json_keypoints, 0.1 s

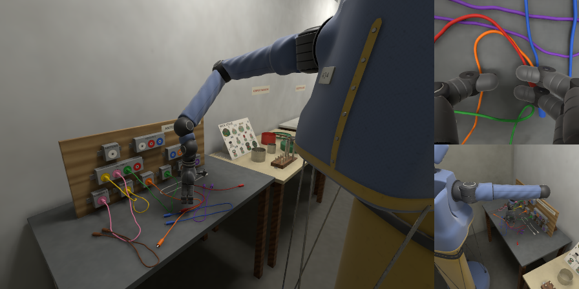R 522 -445 35, 6 1 -100, 8 100 1, 22, tips 0 -23 159, 15 22 160, -15 21 160. Base. Camera 501 461 610, -13 -94 -31, -99 13 0
{"arm": {"points": [514.7, -445.5, 155.2, 520.1, -465.6, 35.2, 523.6, -424.1, 35.6], "thumb": [0.0, -22.6, 158.8], "index": [15.2, 21.6, 160.3], "middle": [-15.2, 21.5, 160.2]}, "base": [0.0, 0.0, 0.000]}

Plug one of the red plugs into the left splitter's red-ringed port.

{"arm": {"points": [513.2, -446.0, 179.1, 517.2, -467.0, 59.2, 522.1, -425.8, 59.3], "thumb": [0.0, -22.8, 159.0], "index": [15.2, 21.5, 160.4], "middle": [-15.2, 21.9, 160.5]}, "base": [0.1, -0.1, 0.000]}
